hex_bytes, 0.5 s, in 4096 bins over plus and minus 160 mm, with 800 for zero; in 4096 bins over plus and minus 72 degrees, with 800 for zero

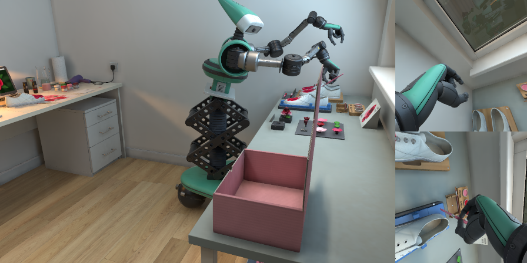R 760 376 1850, -19 87 -46, 95 28 15, 0, tips 18 36 106, 19 53 108, 7 44 67, -10 42 60, -21 41 54. L 859 154 2028, 35 94 -3, -93 35 11, 13, tips 15 -27 124, 15 -67 125, 6 -43 74, -10 -40 66, -21 -39 60. Base. Camera 519, -1 34 94, 100 2 0

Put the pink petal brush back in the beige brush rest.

7D79BE9346DEA62A40FFF800800800800800800800800800800800800800800800800800800800800800DB7800800800800800800800800800800800800800800800800800800
